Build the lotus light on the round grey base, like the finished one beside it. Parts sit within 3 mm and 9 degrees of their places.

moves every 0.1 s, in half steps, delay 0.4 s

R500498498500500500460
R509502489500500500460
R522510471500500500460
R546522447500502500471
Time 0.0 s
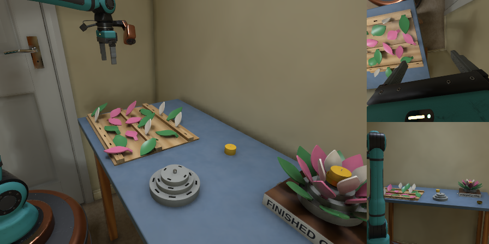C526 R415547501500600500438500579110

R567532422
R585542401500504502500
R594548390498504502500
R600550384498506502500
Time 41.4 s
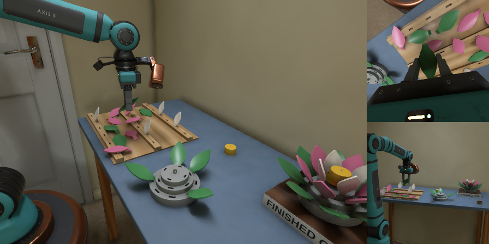C526 R457572421498600500469500595042

R616510381500524498500
R616508381500522496500
R616508381498522496500
R618512382498520498500
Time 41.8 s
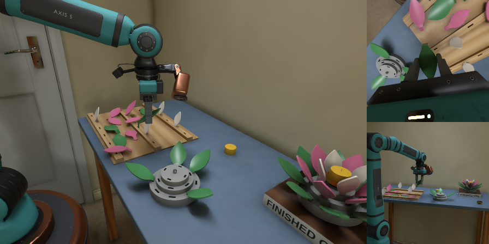C526 R478574401498600500485500599042

R616518383498518498500
R610530391500516498500
R597542402498512498500
R571552429498508498500
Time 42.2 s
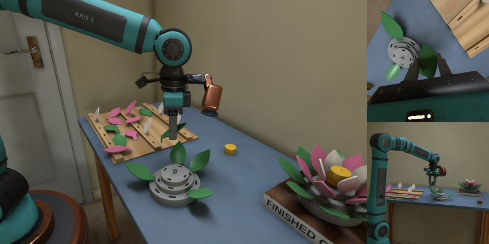C526 R498575381499600500498500600042

R543554457
R519538481
hold
R500506498
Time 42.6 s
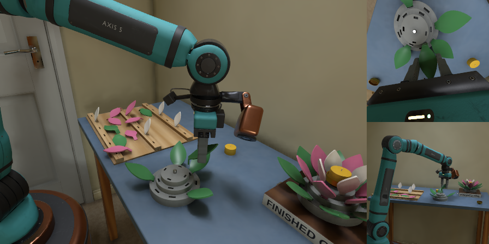C526 R516581363500600500506500600042

hold
hold
hold
hold
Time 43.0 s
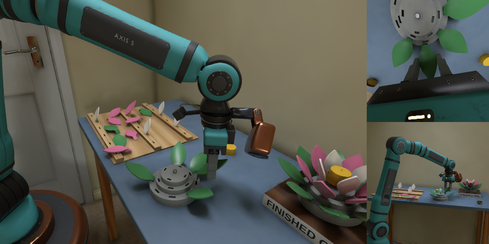C526 R518587361500600500506500600042

R498496502
R496496502
hold
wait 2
R498502502
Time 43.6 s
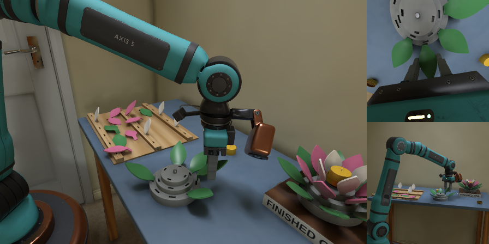C526 R518587361500600500506500600042

R498506502
R496510502
R496510500
R498512500
R498512500
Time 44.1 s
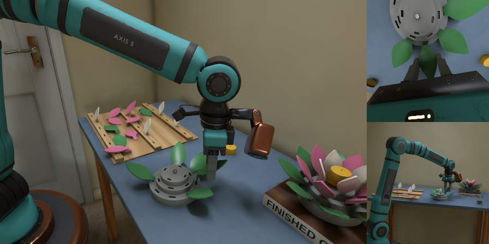C526 R518587361500600500506500600042

R498514502
R496514502
R494516502
R494516500498500500500
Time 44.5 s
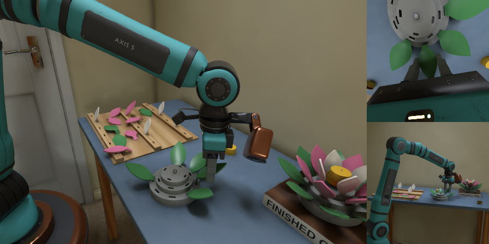C526 R518590361500600500506500600042

R496510500
R498504500
hold
hold
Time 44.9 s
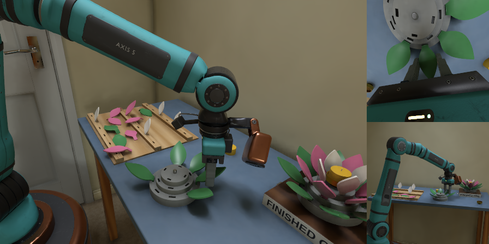C526 R518593361500600500506500600042

hold
R496500500500500500515
hold
hold
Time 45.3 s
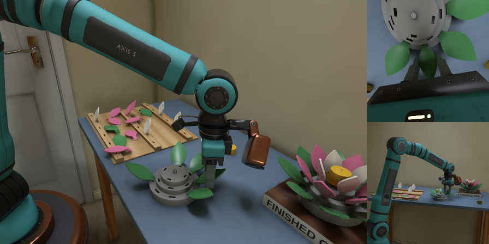C526 R518594361500600499506501600042

hold
hold
hold
R498478500
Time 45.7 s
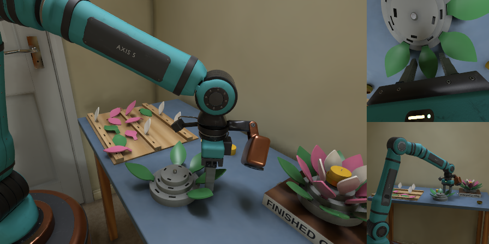C526 R518594361500600499506501600057

R498458502
R496442506
R491442513
R486448525500502500500
R480456537500504500469
R471462550500506500500
R464470564500506500500
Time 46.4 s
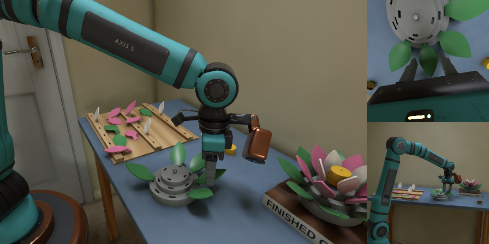C526 R517588362500600499506501600057

R450476587500510500500
R439480610502514500500
R429486628502520500500
R425488637502522500500
